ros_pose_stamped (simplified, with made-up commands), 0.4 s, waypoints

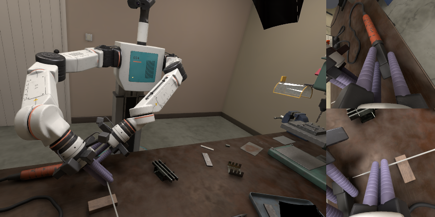R 783 -349 30, 22 64 -74, 81 30 50, 8. L 681 -396 28, 10 -78 -61, -83 27 -48, 34. Camera 1195 -441 432, -81 48 -35, 46 88 14
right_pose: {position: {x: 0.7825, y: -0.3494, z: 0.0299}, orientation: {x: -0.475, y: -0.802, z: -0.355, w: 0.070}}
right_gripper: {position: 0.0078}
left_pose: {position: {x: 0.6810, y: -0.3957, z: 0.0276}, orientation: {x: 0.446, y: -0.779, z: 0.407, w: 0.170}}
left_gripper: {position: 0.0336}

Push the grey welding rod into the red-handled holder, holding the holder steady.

right_pose: {position: {x: 0.7759, y: -0.3594, z: 0.0293}, orientation: {x: -0.473, y: -0.805, z: -0.351, w: 0.074}}
right_gripper: {position: 0.0002}
left_pose: {position: {x: 0.6816, y: -0.3963, z: 0.0277}, orientation: {x: 0.446, y: -0.779, z: 0.406, w: 0.170}}
left_gripper: {position: 0.0000}
